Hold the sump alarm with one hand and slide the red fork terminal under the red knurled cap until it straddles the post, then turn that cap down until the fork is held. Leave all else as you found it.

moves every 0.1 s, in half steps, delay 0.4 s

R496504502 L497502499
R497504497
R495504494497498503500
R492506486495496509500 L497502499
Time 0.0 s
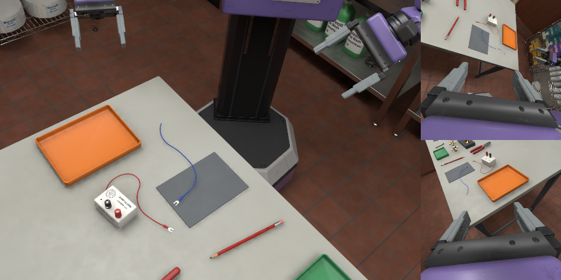C551 R447663446519554418403499477094e492595450 L568634400424562481448459575094e643571479

R487506477490494516500e533488505
R483508468484492523500e529486507
R478508457478490530500e526484508
R475508445475490538500e526484508
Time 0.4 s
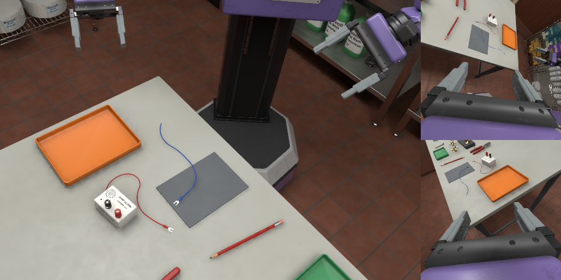C551 R446663446519554418403498476094e492595450 L568633400423561481448459575094e643571479

R472506434470490544500e524482509
R467504423466492551500e521480508
R466502415462496557500e518480510
R464498406460500562500e517478512
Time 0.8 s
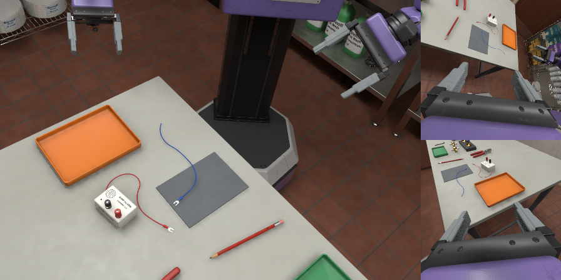C551 R444664441517548414405484473094e491594451 L568634400423561481448459575094e643571479

R462494401459508565500e515474513
R462488396460516566500e514472516
R460482397462524566500e512470517
R461478399465534564500e511468519
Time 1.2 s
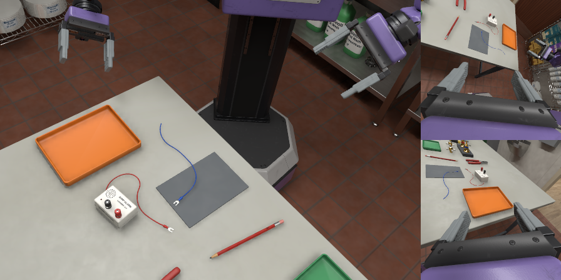C551 R440664429509535407415454475094e488593452 L568633400423561481448459575094e643571479

R461476404469544558500e508466523
R463474409473552552500e505464526
R467476416482558543500e503464527
R471480425491562533500e502462528
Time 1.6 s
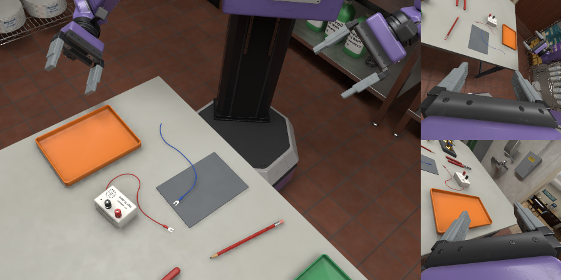C551 R434662413493513401436423494094e485591453 L568633400423561481448459575094e643571479

R479488435498566521500e500462529
R489496446506566508500e498462529
R502506451514562496500e499464531
R516514458521556484500e499464531
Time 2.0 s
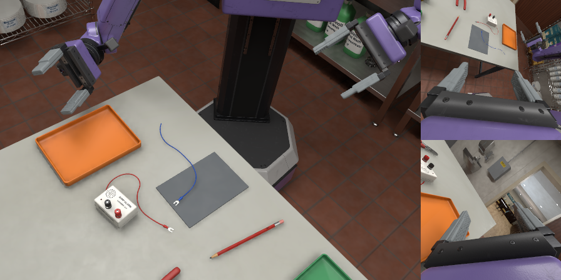C551 R429657398466493406463409521094e482589456 L568634400423561481448459575094e643571479

R532522459525546473500e499466531
R549526463528538465500e498468529
R564528462529528458500
R578524463530518454500
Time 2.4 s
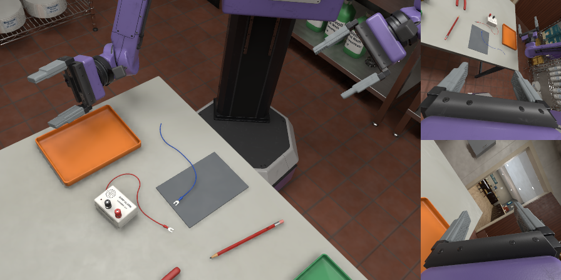C551 R427656390436492423477407529094e479586459 L568634400423561481448459575094e643571479

R589522464529510452500
R594514464525502454500
R596510465521496455500e506478519
R593504469519492459500e510480517
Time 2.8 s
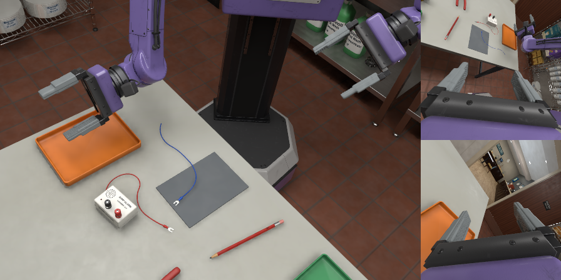C551 R435659384422515439466408520094e476583463 L568633400423561481448459575094e643571479

R586498472514490463500e513482514
R575494477510490469500
R562494481508492474500
R544494487505492482500
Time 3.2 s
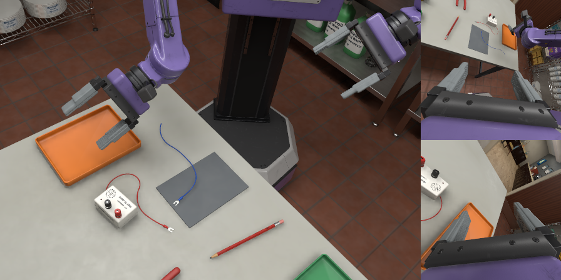C551 R450661379428542444445417509094e472581467 L568633400423561481448459575094e643571479

R526498490503494488500
R513500494
hold
hold
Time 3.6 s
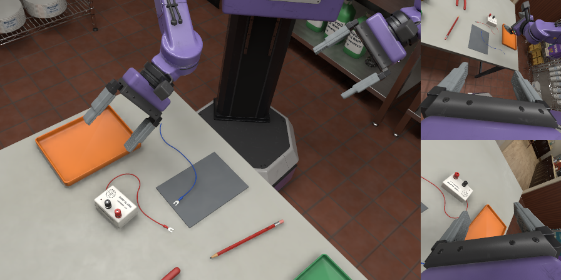C551 R462660375439556444432427501094e471579469 L568634400423561481448459575094e643571479

hold
hold
hold
R495506498
hold
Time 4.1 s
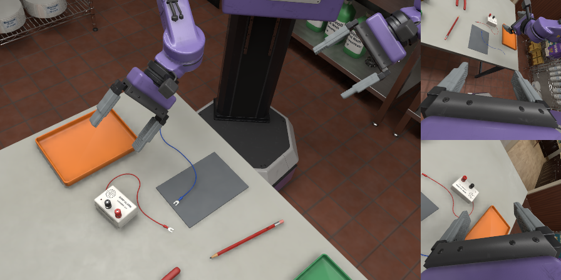C551 R465659375442559443429430499094e470579470 L568634400423561481448459575094e643571479

hold
R496504500
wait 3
R496504495503498497500 L492504501499498498500
R493508490503492492496 L485508505497494497496
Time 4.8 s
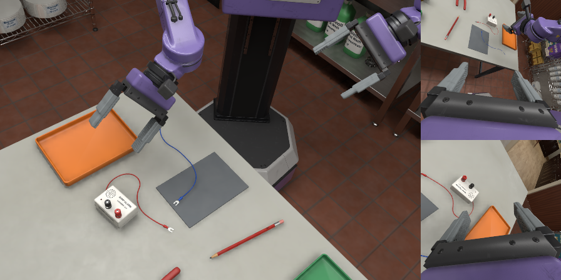C551 R465660374442559443429430499094e470579469 L568634400423561481448459575094e643571479

R486512480508482483500 L467516515492488493500
R481516473511474475495 L453522521489482490495
R476518467515468469500 L441526529486478489500
R475520465516466467500 L437528531485476487497
R477520464516464467500 L440528532485476487500
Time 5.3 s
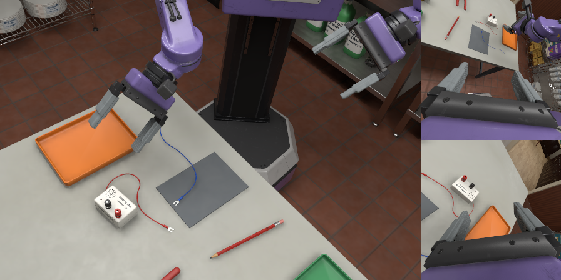C551 R465660374444560443428430497092e469580470 L568634400424562480447459575092e643570480

R479520463516464467495 L441528531485476487497
R480520465516462467500 L441528531483476488500
R480520465515462465497 L439528530483476488497
R478520466515462465500 L439530530483476488500
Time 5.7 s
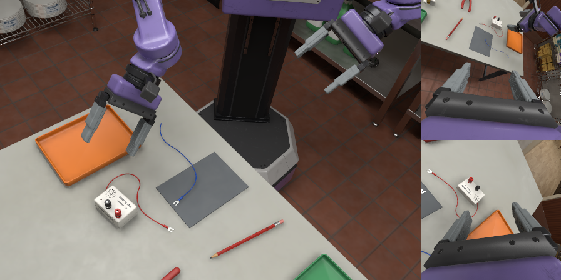C551 R462662370462571441421442481087e458585473 L560637404430564468438467571084e636566484

R481522467515464465500 L438530528485476487497
R487528466517464464500 L440532523485476487500
R494532468515462465495 L442538513485476487497e428500526
R507536471515462465500 L452548495483474488500e442510498
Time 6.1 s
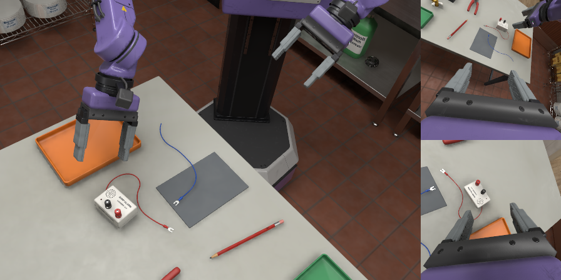C551 R459665364487581443418459461079e448595474 L551641409440565454427477564078e625562489

R517540475516462467500 L464556479485476487500e460518470
R522540477514468472500 L479558468486478489500e479522453
R525534478512474477500 L491550465490482492500e493520450
R523526479507484486500 L501540469493486494500e500514461
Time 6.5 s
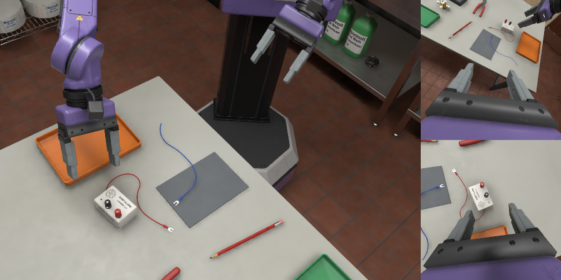C551 R457669360513586451421479442074e445608469 L541646413451565442418488556072e608561496

R520518480504492494497 L508530474497490497497e501508478
L506518484e499502494
Le501498506
L491504500
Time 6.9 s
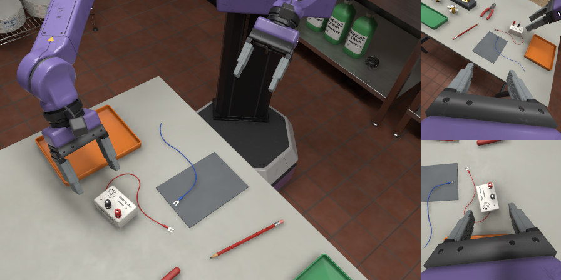C551 R458674358536585462431497428074e452618458 L535654411463562431411498546072e600565489

R484504498499500498500
hold
hold
hold
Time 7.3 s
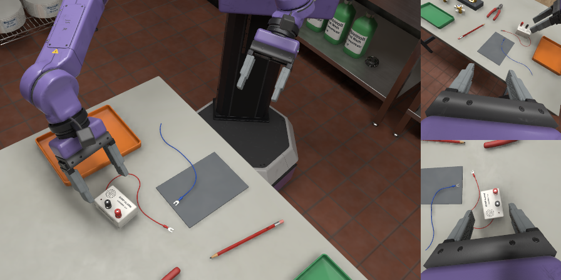C551 R463676356539585465434500425074e455620455 L537658407467562429409499542069e600567485

hold
hold
hold
hold
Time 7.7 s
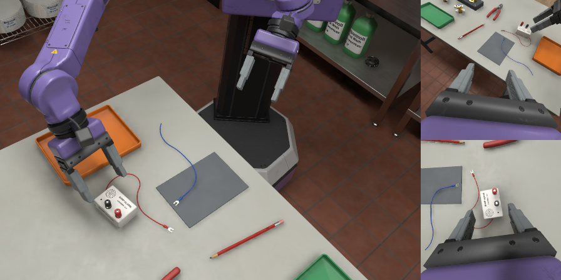C551 R462676356539585465434500425071e453621457 L537658407467562429409500542069e597567487

hold
hold
R511518482
R522534470501500502496
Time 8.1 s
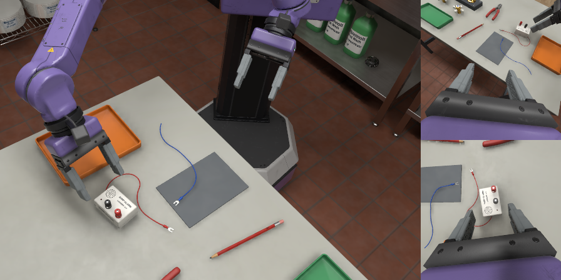C551 R460676357540585464434500425071e453621457 L535658408467562428409500542069e597567487

R533552461
R533562457501500502496
R523558463
R511546471
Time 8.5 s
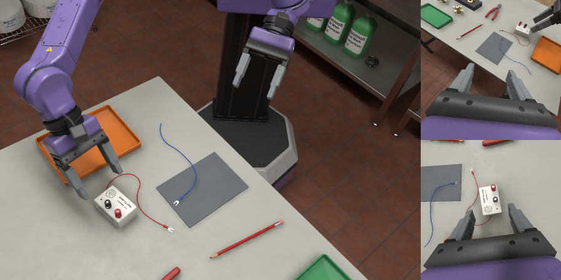C551 R460676357540584464433500425071e455621455 L535657409468562428409501542069e599567485

R500530480500500500500
hold
hold
R485504496499500498469
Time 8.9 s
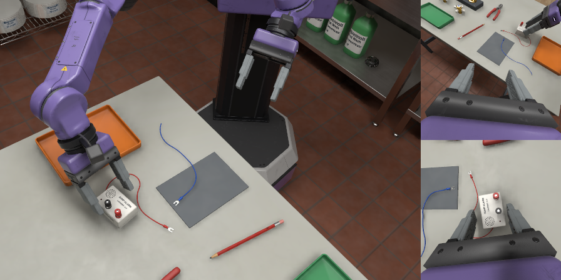C551 R466684352539585465434500425066e461627450 L537658407467562429409500542069e600567484

hold
hold
hold
hold
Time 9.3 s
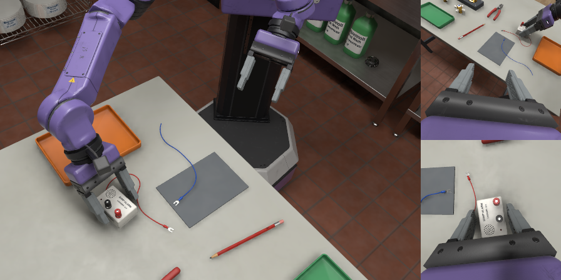C551 R468687350539585465434500425066e463630450 L537658407467562429409499542069e598567486

hold
hold
hold
hold
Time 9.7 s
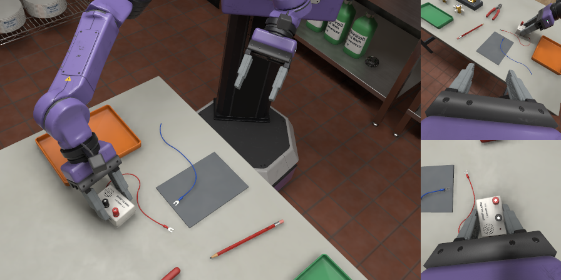C551 R466687351539585465434500425049e462629450 L536658408467562428409500542069e597567487

R501494488
R502482490503502501500
R510462493503512501500
R522448499503526501500
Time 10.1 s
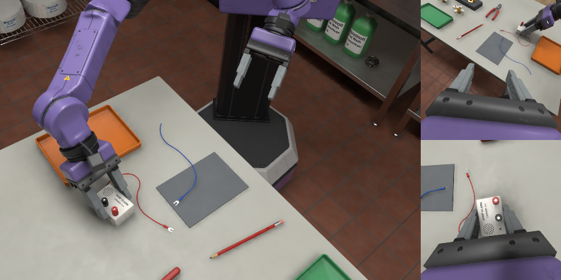C551 R466687351540585465434500425049e463630450 L535658408467562428409500542069e598567486

R542454505500538500500
R561470514500546500500
R575488521499548498500e457406556
R581496523499550498500
